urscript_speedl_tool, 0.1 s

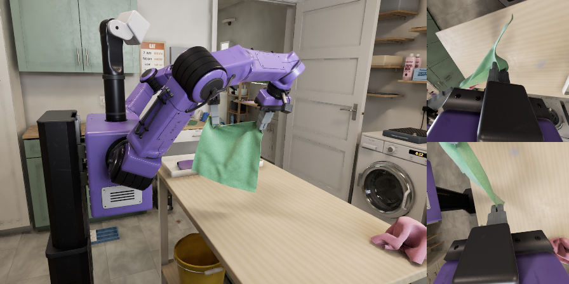R 163 174 947, -23 87 44, 91 3 41, 2. L 13 195 1090, 11 95 -28, 2 28 96, 5. Base. Camera 1357, 1 24 97, 100 -2 0

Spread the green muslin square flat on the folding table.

speedl(in_tool([0.008, -0.008, -0.062, -0.04, -0.44, 0.25]), a=5) # right
rq_move(254) # right
speedl(in_tool([-0.052, -0.021, 0.053, 0.18, -0.09, -0.48]), a=5) # left
rq_move(255) # left
set_base([0.000, 0.000, 0.00])
